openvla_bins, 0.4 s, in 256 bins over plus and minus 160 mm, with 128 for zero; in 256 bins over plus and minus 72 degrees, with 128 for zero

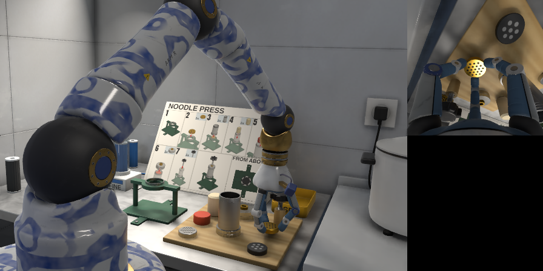R 156 209 928, -4 98 19, -96 -9 26, 37, tips 0 -27 146, 23 13 146, -23 13 146. Base. Camera 1202, 4 -98 -19

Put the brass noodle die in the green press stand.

114 58 124 129 116 125 40 128 128 128 128 128 128 128 128 128 128 128 128
